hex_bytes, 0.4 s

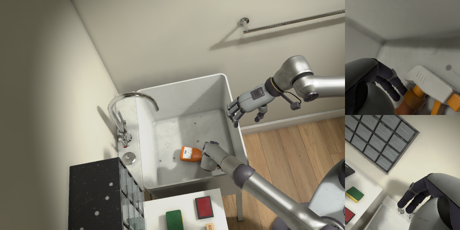R 70 1111 634, -19 98 -4, -96 -20 -19, 61, tips 16 13 137, 26 90 138, 6 91 138, -15 91 134. L -113 1839 845, -34 94 10, -33 -2 -94, 49, tips 17 -18 137, 25 -84 138, 6 -84 138, -15 -84 134. Camera 1864, -14 84 52, 99 16 0

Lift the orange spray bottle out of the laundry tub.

8008008008008008006AE8008008008008008008008008008008008007FB80D814800800800AB68017E68017FA82E80080083D80080683C800
